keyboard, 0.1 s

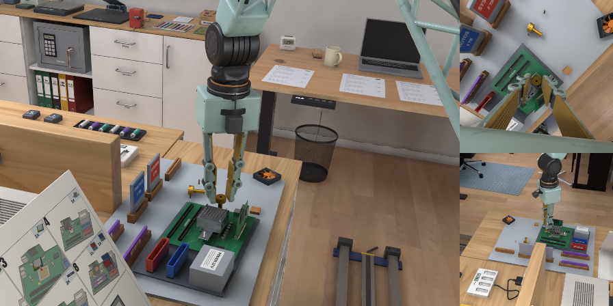R 21 582 964, 0 100 0, 96 0 29, 31. Base. Camera 682, 3 45 89, 100 -7 0

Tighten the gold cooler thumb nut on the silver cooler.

> x31
